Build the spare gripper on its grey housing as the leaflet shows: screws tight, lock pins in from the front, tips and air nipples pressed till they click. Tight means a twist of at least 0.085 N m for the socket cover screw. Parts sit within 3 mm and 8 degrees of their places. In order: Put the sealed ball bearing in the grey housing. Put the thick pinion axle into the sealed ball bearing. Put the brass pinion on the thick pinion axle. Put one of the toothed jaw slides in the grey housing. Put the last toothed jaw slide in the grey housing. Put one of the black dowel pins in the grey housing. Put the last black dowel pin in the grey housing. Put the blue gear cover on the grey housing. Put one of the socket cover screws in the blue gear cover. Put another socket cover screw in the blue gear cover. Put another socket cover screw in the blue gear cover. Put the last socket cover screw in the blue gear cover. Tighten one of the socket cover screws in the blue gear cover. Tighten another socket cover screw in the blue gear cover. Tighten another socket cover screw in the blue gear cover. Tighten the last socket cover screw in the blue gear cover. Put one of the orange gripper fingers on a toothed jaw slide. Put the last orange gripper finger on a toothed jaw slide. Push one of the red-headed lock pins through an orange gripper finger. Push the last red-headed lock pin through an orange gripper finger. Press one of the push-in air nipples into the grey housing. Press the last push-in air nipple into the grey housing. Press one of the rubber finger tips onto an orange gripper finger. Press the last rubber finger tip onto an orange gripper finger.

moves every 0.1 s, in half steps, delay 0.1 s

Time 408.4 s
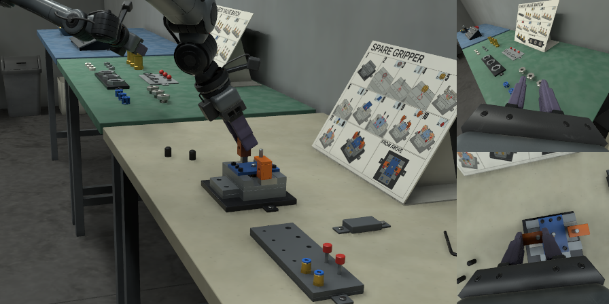C516 R505591572548586517533500405038e451497496 L430567749531538587584532456029e334523739

R500518500
R500514500
R500508500
hold
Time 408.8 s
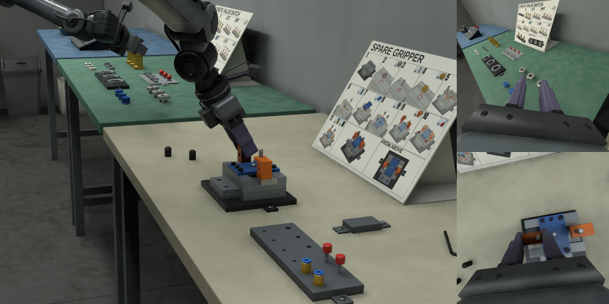C516 R505594572548586517533500405038e452499497 L430567749531538587584532456029e334523739

hold
R500502500500500500510
R500502500500500500509
hold
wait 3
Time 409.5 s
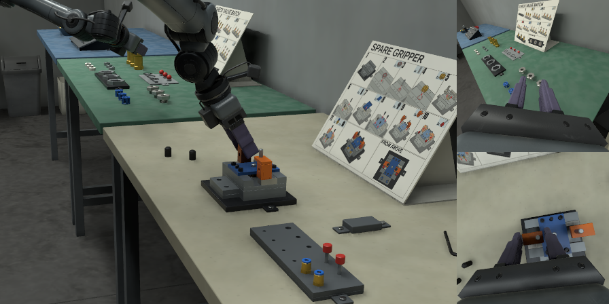C516 R505594572548586517533500405047e452499497 L430567749531538587584532456029e334523739

R500494500
R500484500
R500472500
R500464500
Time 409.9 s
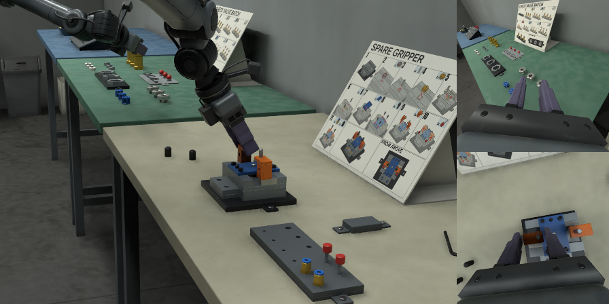C516 R505592572548586517533500405047e452499496 L430567749531538587584532456029e334523739

R500468500
R500478500
R500486500
hold
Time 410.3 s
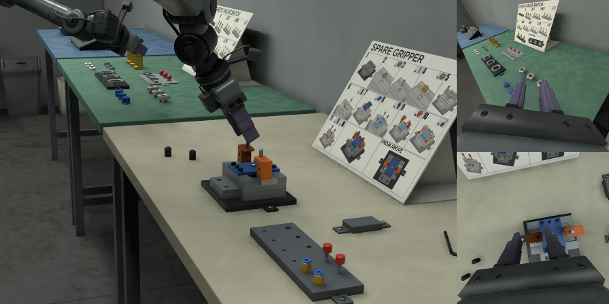C516 R505586572548586517533500405047e451496495 L430567749531538587584532456029e334523739

R500498500
hold
hold
R504490488500504498479
R510482474502508496500
